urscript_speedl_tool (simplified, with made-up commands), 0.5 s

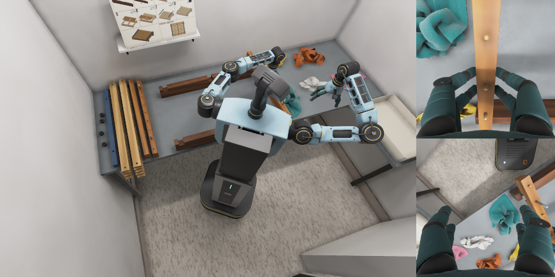R 655 930 746, 0 100 0, -95 0 31, 112, tips 19 -66 131, 19 66 131, -19 66 131, -19 -66 131. L 417 1087 1018, 0 100 -2, -95 -1 -31, 23, tips 19 20 130, 19 -19 130, -19 -19 131, -19 20 130. Base. Camera 1245, 2 88 47, 100 -2 0

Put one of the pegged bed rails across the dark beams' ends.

right: speedl(in_tool([0.000, 0.000, 0.000, 0.00, 0.00, 0.00]), a=5)
right: rq_move(0)
right: set_thumb([0.000, 0.000, 0.000])
right: set_index([0.000, 0.000, 0.000])
right: set_middle([0.000, 0.000, 0.000])
right: set_ring([0.000, 0.000, 0.000])
left: speedl(in_tool([0.000, -0.001, 0.004, 0.00, 0.01, 0.00]), a=5)
left: rq_move(236)
left: set_thumb([0.000, 0.000, 0.000])
left: set_index([0.000, 0.000, 0.000])
left: set_middle([0.000, 0.000, 0.000])
left: set_ring([0.000, 0.000, 0.000])
set_base([0.000, 0.000, 0.000])
